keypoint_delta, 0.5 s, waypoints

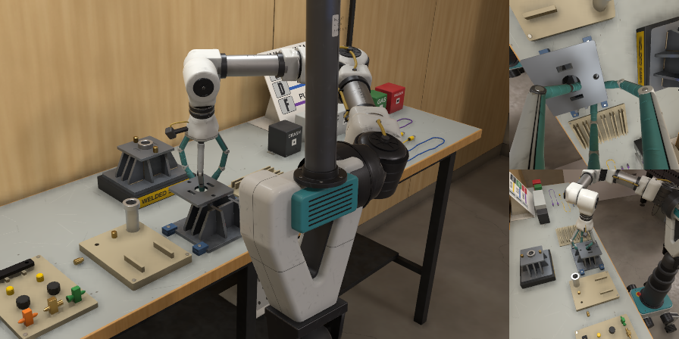R -113 747 1458, -1 98 18, 1 -18 98, 43, tips 0 -28 198, 25 13 198, -25 14 198. Base. Camera 868, 1 44 90, 100 -2 0

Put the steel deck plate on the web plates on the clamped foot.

R537525540501497510499504480t500525492i470480488m529479488
